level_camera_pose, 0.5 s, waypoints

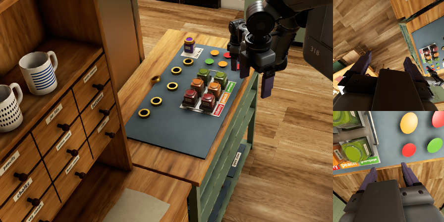R 248 1229 1667, 1 100 -1, 41 0 91, 70. L 191 750 919, 0 100 0, -43 0 90, 94. Base. Camera 1333, -6 67 74, 100 8 0
R562807667501600499541500591070 L548687480500600500457500590094 B500500500

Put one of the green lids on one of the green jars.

R577815675501600500541500591070
